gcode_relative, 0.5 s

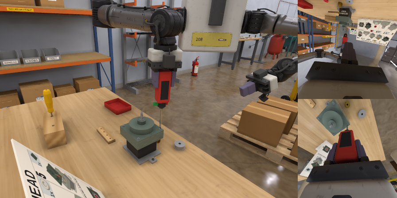R 533 -281 287, 1 0 -100, -25 97 -1, 42. L 442 39 230, 23 -88 -43, 97 25 0, 0. Base. Camera 1073 -327 467, -91 0 -41, -1 100 2

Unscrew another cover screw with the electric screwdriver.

T1 G91 G1 X0.2 Y0.0 Z-8.1 A0.0 B0.0 C0.0 S31.8
T2 G91 G1 X0.0 Y0.0 Z0.0 A0.0 B0.0 C0.0 S0.2
